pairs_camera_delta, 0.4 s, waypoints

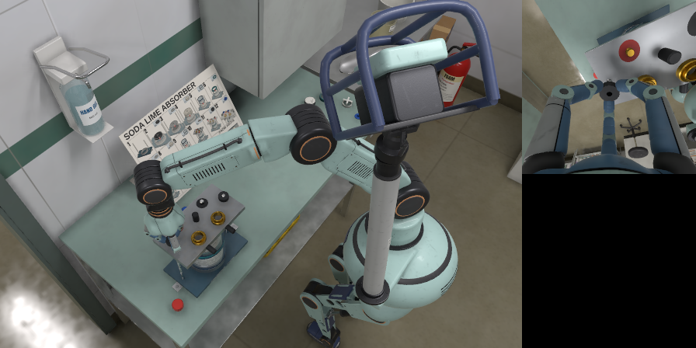R -231 167 1160, -1 59 81, 100 1 0, 23, tips 0 -18 146, 17 10 146, -18 11 146. Base. Camera 1283, 0 -60 -80

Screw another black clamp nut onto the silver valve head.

position x=+0 y=+3 z=+2 rotation rx=-0.1 ry=-0.1 rz=+0.2 grip=-15 thumb thumb_x=+0 thumb_y=+13 thumb_z=-6 index index_x=-17 index_y=-9 index_z=-9 middle middle_x=+18 middle_y=-12 middle_z=-10 | base forward=+0 left=+0 turn_left=+0.0
